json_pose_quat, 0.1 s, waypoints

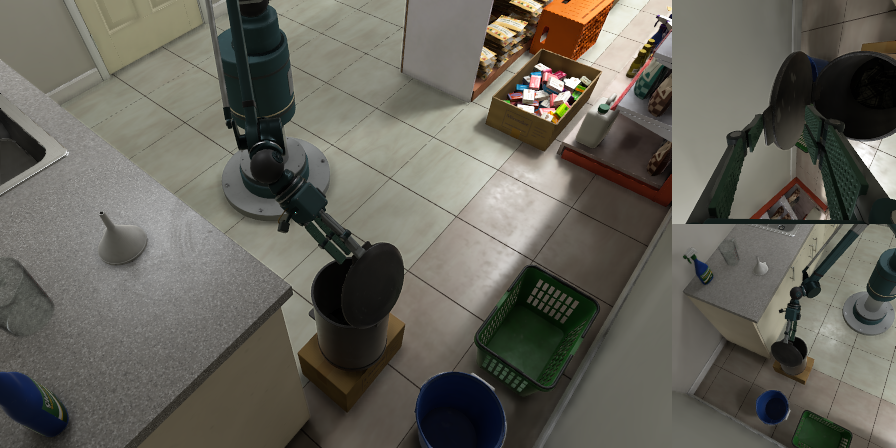R 297 -1024 793, 62 -45 -65, -43 49 -76, 70. Camera 249 -1735 1837, 2 61 -79, 100 -7 -3
{"arm": {"position": [0.297, -1.024, 0.793], "rotation": [0.218, -0.354, 0.835, -0.360], "gripper": 0.070}}

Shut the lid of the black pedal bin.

{"arm": {"position": [0.268, -0.993, 0.773], "rotation": [0.218, -0.353, 0.842, -0.345]}}
